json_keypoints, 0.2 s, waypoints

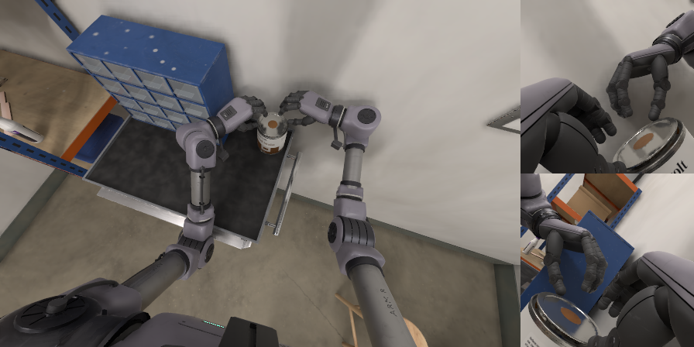R 615 21 1109, 14 68 -72, 13 70 70, 31, tips 15 24 125, 22 69 126, 5 69 125, -13 70 122, -33 70 110. L 584 107 1107, 54 -44 -71, -55 45 -70, 30, tips 15 -25 124, 22 -69 125, 5 -70 125, -13 -70 122, -33 -71 110. Base. Camera 214 13 1599, 35 9 -93, 24 -97 0
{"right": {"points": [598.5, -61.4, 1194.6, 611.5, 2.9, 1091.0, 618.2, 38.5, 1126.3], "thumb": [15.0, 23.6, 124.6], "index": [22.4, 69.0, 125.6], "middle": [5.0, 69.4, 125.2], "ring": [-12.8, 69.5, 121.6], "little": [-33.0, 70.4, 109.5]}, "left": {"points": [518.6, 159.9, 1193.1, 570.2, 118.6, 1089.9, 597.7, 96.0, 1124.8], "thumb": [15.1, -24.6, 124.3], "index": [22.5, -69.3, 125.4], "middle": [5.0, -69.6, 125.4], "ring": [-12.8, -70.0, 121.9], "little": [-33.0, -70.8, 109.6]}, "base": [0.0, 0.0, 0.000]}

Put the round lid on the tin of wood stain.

{"right": {"points": [598.4, -60.4, 1193.8, 611.9, 10.8, 1096.6, 616.7, 34.8, 1121.0], "thumb": [21.1, 37.1, 121.7], "index": [22.4, 69.5, 125.8], "middle": [5.0, 69.7, 125.3], "ring": [-13.2, 70.1, 121.8], "little": [-33.3, 70.5, 109.5]}, "left": {"points": [518.9, 159.0, 1191.4, 574.8, 113.0, 1094.1, 594.1, 97.4, 1118.9], "thumb": [21.1, -35.9, 121.7], "index": [22.4, -69.8, 125.1], "middle": [5.0, -69.8, 125.5], "ring": [-13.2, -69.9, 121.9], "little": [-32.9, -70.7, 109.6]}, "base": [-0.1, 0.1, 0.000]}
